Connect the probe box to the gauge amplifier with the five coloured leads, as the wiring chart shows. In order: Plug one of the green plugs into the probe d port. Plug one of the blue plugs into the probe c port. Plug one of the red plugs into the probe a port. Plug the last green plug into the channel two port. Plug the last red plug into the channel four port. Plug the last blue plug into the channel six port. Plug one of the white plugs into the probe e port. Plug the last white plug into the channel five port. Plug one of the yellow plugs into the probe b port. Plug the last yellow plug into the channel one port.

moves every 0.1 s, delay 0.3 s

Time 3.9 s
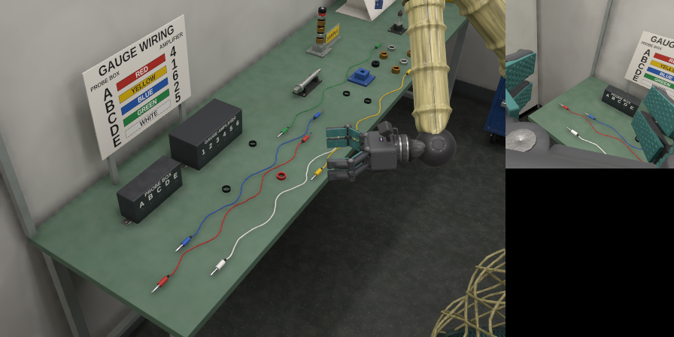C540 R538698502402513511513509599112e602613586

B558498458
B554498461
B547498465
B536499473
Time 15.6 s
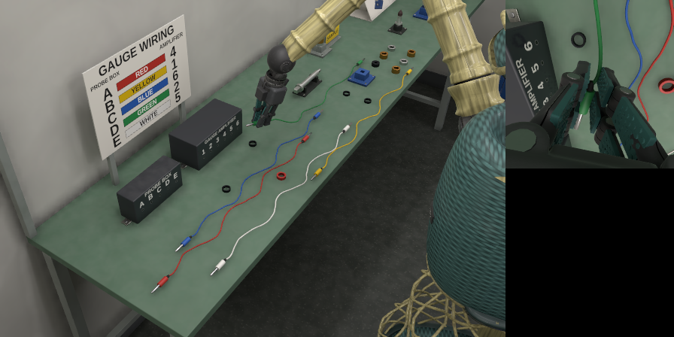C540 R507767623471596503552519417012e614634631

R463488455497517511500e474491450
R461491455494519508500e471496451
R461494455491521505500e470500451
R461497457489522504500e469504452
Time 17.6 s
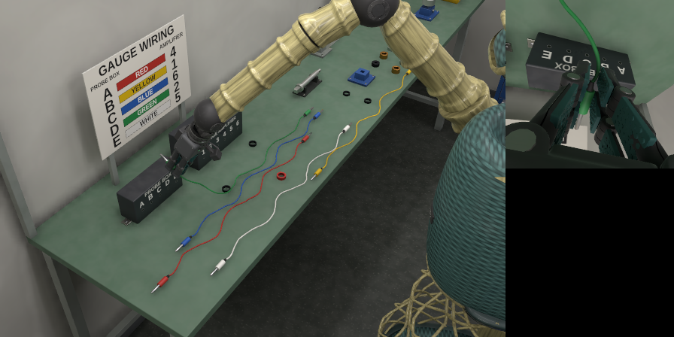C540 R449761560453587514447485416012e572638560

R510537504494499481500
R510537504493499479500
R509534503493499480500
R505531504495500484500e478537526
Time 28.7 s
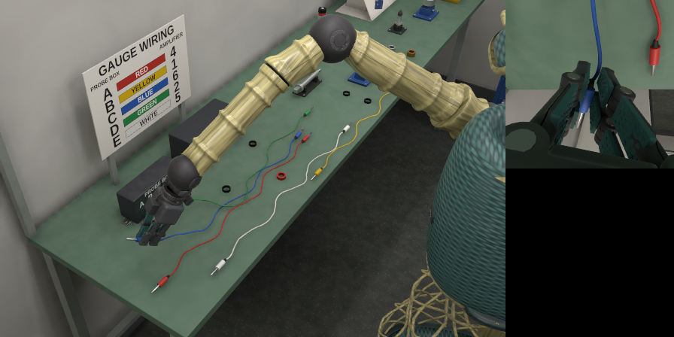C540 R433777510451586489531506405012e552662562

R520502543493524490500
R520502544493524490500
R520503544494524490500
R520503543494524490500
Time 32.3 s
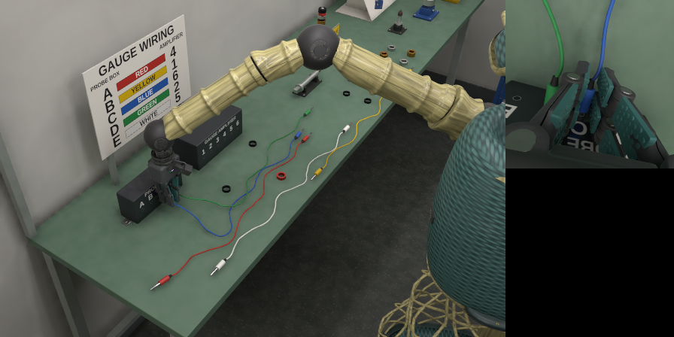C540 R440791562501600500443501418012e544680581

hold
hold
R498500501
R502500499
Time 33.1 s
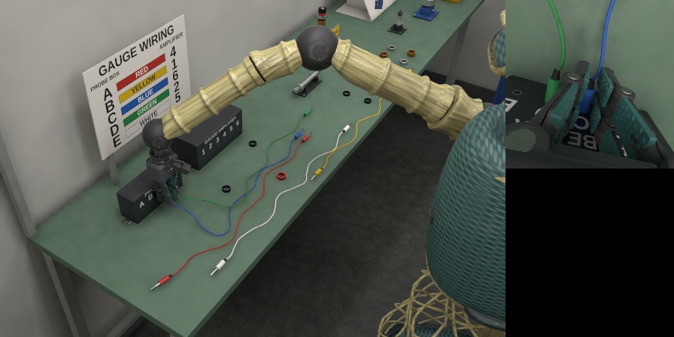C540 R439791562500600500444500417012e544679581

hold
hold
R500497499
R503488498
R506478495500500501500
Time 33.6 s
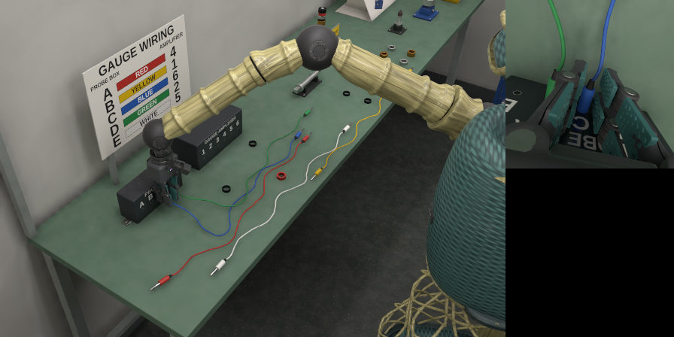C540 R439791562500600500444500417025e545679581

R508471488500497503500e513475500
R507472482501494507500e515472498
R505480479502490512500
R504489477502486517500
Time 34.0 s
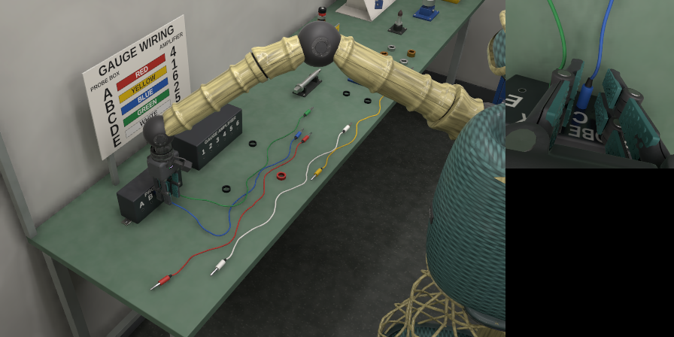C540 R441785560499600500444499417025e548672580

R504493475502483520500
R505495471502483521500
R506498467502483520500
R506501465503483519540
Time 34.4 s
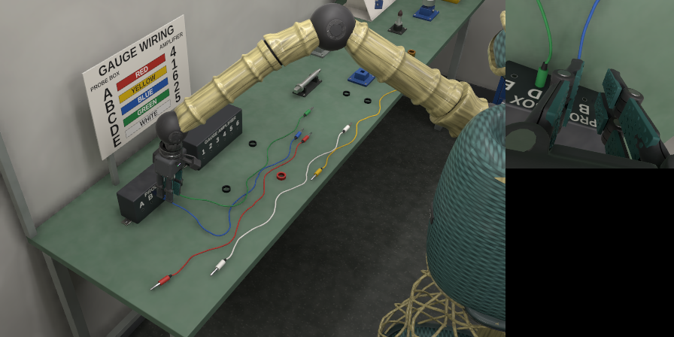C540 R442778551478598501460492409025e556659577

R507503466505481514540
R508504467507478509540
R507506470509477506526
R506507472510477504500
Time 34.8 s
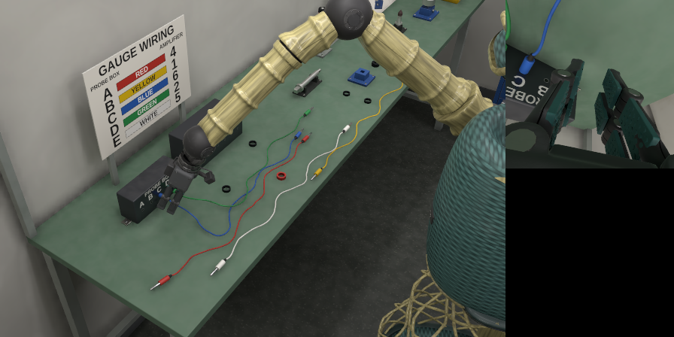C540 R445777537452588496488489401037e562650564

R508508469511476503500
R508508468511476503500
R508509468511477503500e495505493
R509509467511477503500
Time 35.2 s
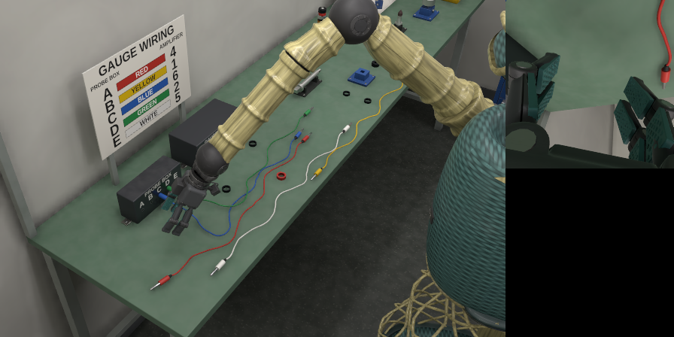C540 R448780524447584491523504403075e561650559

R509511467511476503500
R509511467511477503500
R507508472509481502500
R506505478506485502500
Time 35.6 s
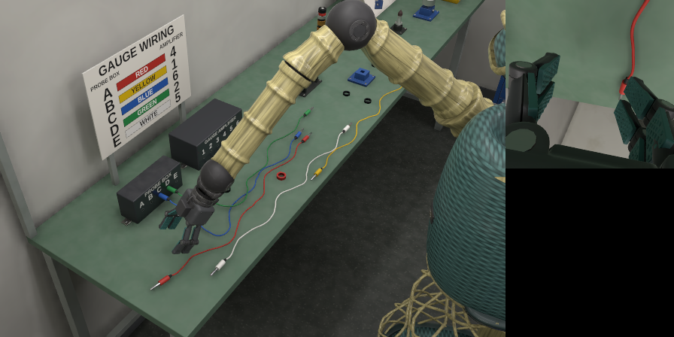C540 R451784509448584487555521419075e559652555

R503503489503492501500
R502502496501497500500
hold
R500500501
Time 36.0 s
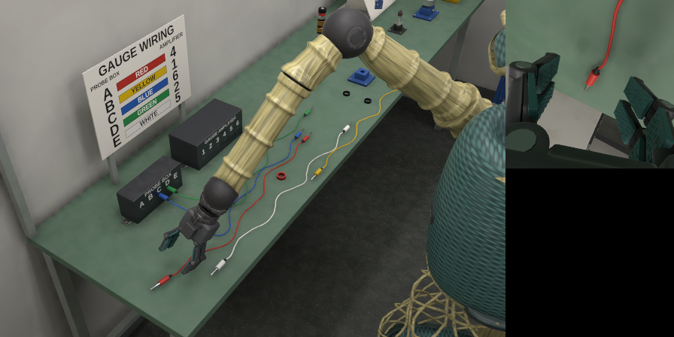C540 R454787498449584483573532440075e557655552

R499500500500501500460
R497502499501502495460
R495504498503504490460
R491506499503506485475
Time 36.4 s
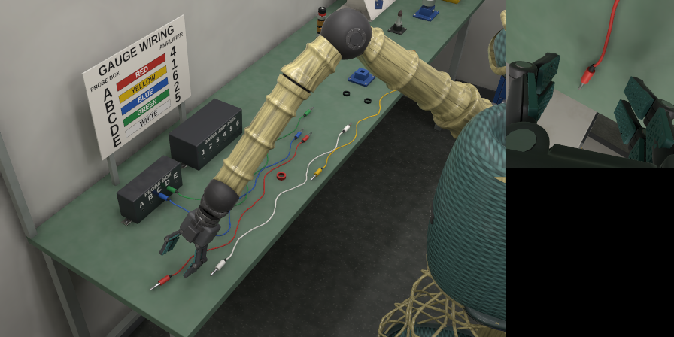C540 R454787498449584483574532441075e557655553

R491507497504506482500
R491507495504507480500
R491508495504507480500
R492508496505507480500
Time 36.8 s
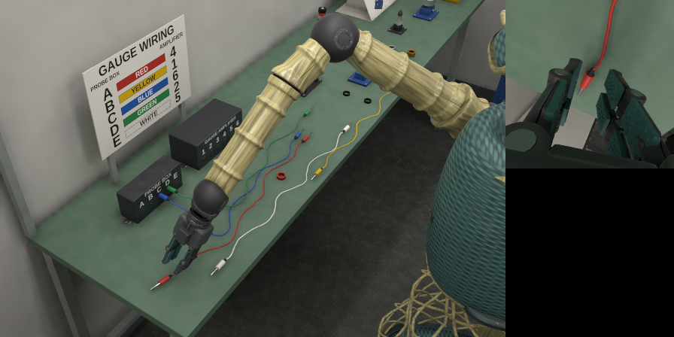C540 R451789497463592490574522437029e548668564

R494508497505506481500e483543483
R495511497503504488500
R495515498501502495500
R497514499
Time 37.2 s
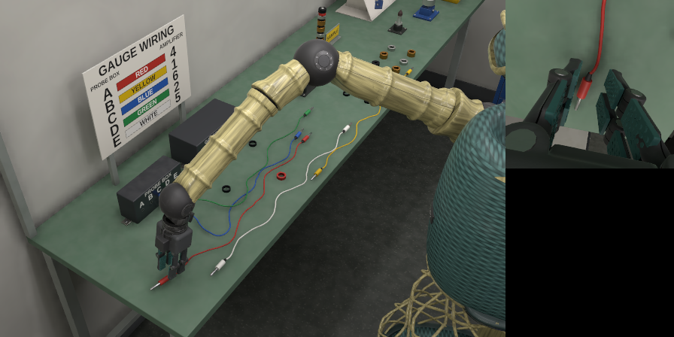C540 R448792496492600498571504430029e540687560

R500512499
R500506500
hold
hold
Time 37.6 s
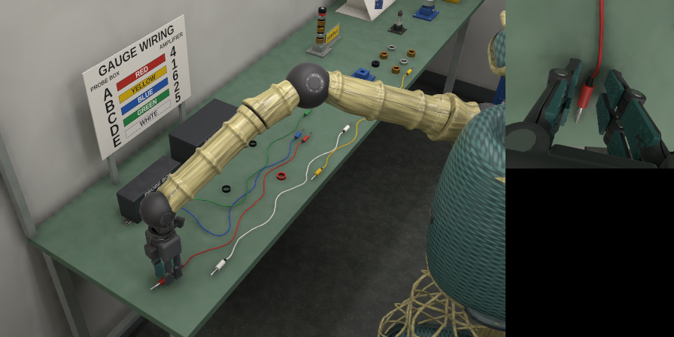C540 R446798495500600500569500428029e537694557

hold
R500500500500500500471
hold
hold
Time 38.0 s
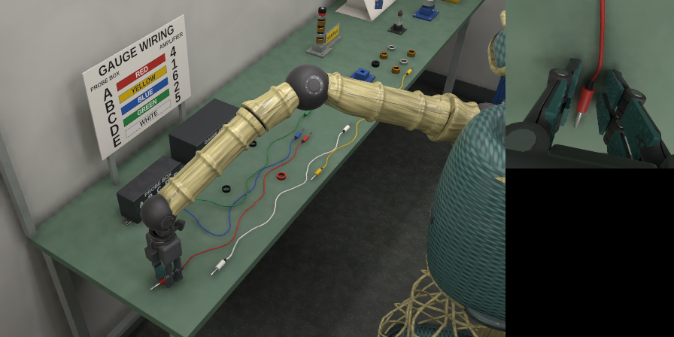C540 R446799495500600500569500428029e537694557

hold
R500498500
R500488500
R500477501
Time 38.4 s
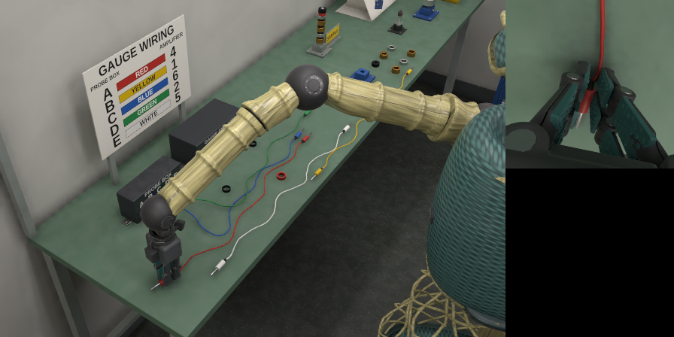C540 R446799495500600500569500428012e537694557

R499466506
R499463510499502501500
R497469512496508507500e511471521
R496479513494513512500
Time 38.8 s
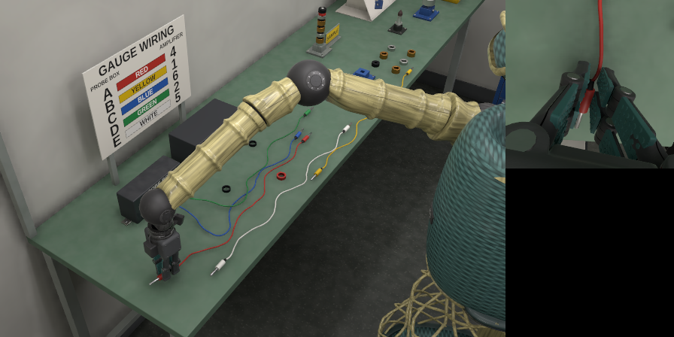C540 R446791496500600500569500428012e539689558

R495483516492516515500
R495484519491517516500
R495485521491517516500
R495486522492517516500
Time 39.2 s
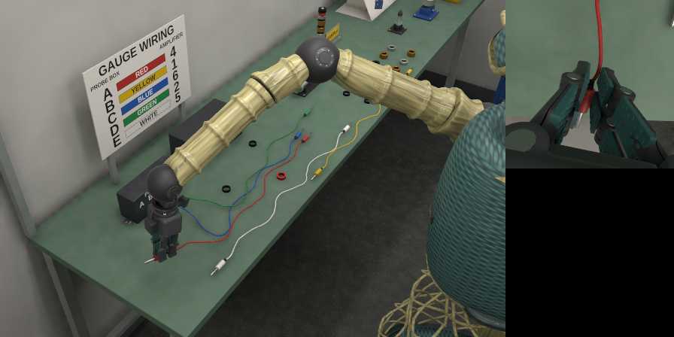C540 R444780502484598494556504417012e545675567

R495490522492517516500
R496492522492517514500
R498495522493519507500
R499497522494521498500e506491492
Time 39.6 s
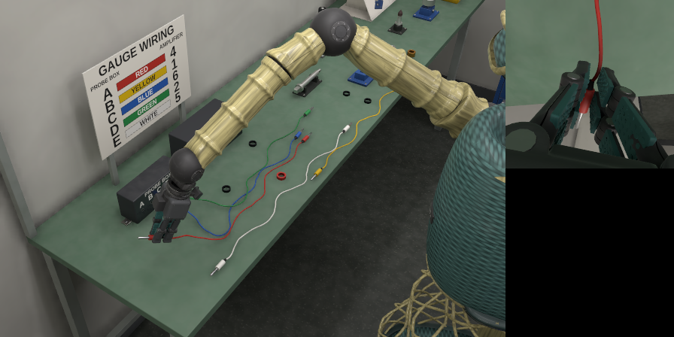C540 R442774511458590489532503405012e554659569

R499501521494521493500e499501502
R499504521494521491500e496506506
R501506521494521490500
R501506520494522490500
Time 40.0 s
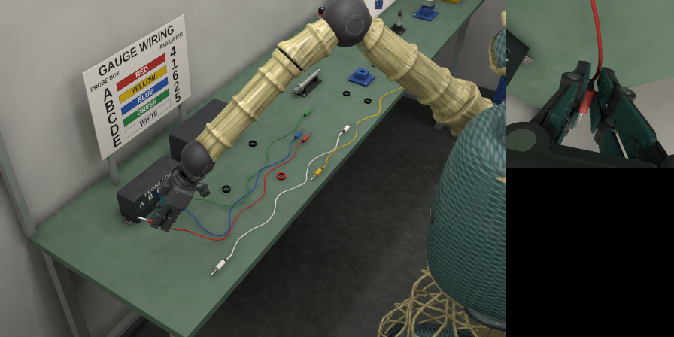C540 R441773521454588493502494400012e558654565

R501508518494522490500
R500510516494521490500
R498512516494519490500
R497514516496517489500
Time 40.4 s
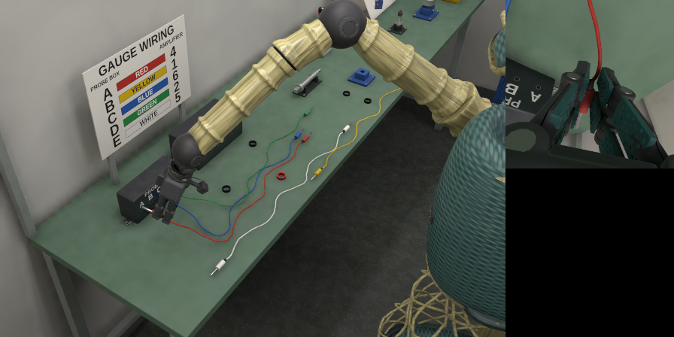C540 R442776530466594498468486406012e556657568

R494520517499510486500
R490526516501503484500
R489526512502500485500
R491521507502500488500
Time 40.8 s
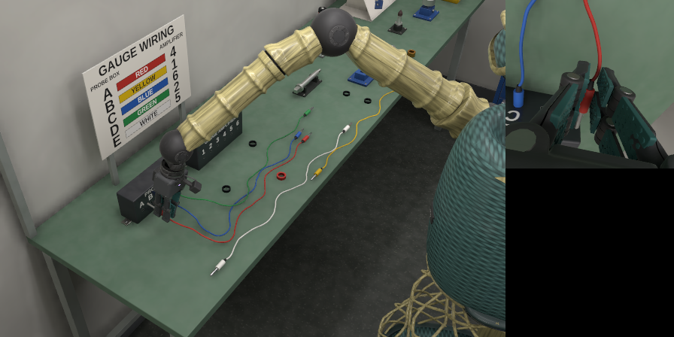C540 R440783537483598498445489417012e550666570

R495510503501500494500
hold
hold
hold
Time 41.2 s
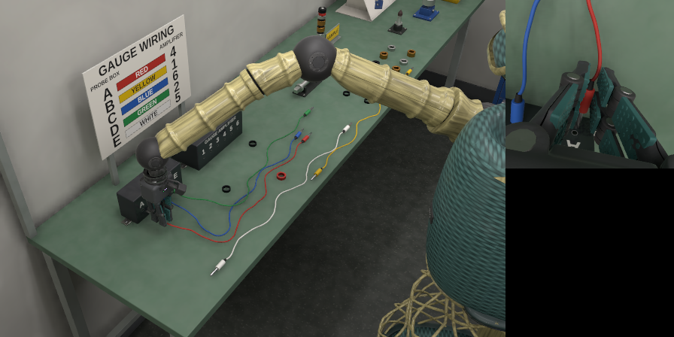C540 R437792541500600500444500417012e542683569

hold
R499499500
R498498501
R496499502
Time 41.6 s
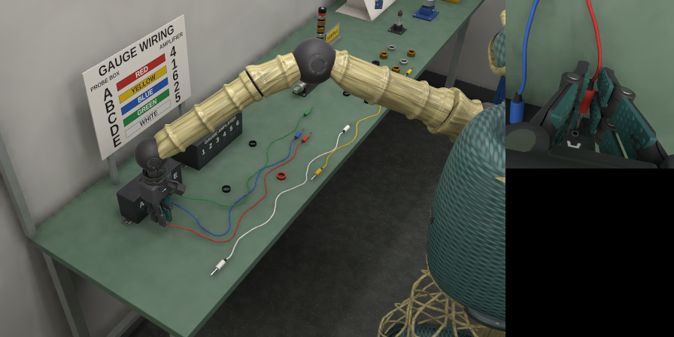C540 R436791541500600500444500417012e542683570

R495500502
R495500502
R496499503
R496500503
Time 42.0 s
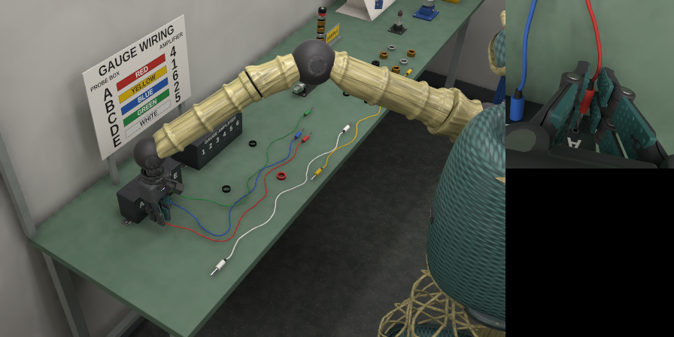C540 R435791542500600500444500417012e541684569

R496500503
R495500503e498505503
R496499502
R495499503
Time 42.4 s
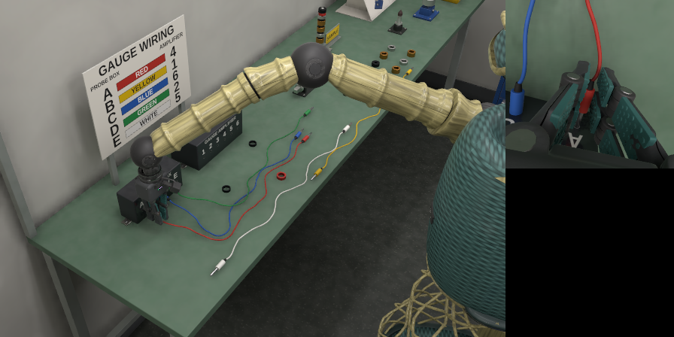C540 R433791543500600500444500417012e540686570

R494499504
R494499504
R495500504
R495499503
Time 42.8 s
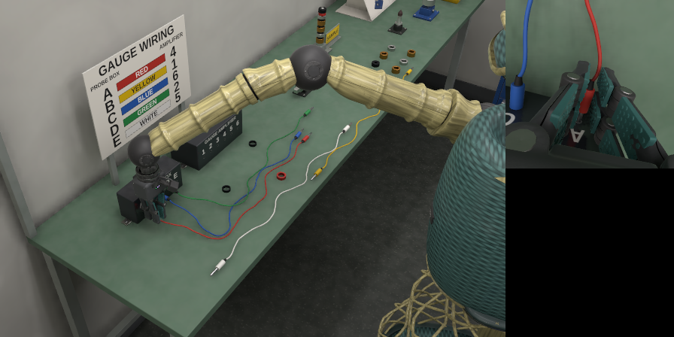C540 R431791544501600500444500417012e539688570

R493499504
R492500505
R491500506
R492500505
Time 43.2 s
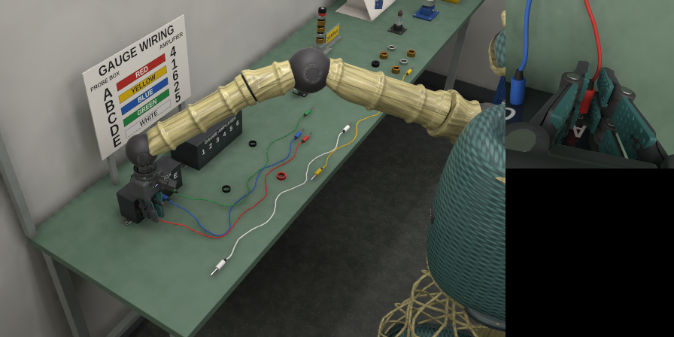C540 R430791545501600499443500418012e539690570

R493500504
R495500503
hold
hold
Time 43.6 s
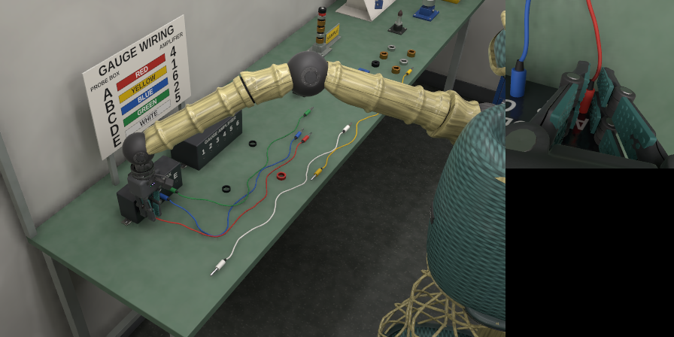C540 R428791547501600500443500418012e538693570

R499500501
R501500499
R502500499
R502499499
hold
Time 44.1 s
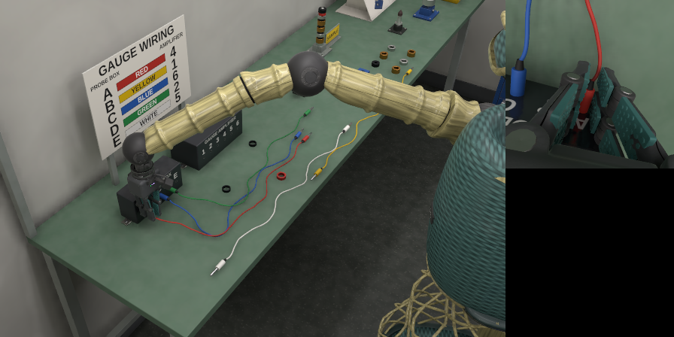C540 R428791547500600500443500417012e538691570

hold
R501499499500500500513
hold
R500499500
R500497500
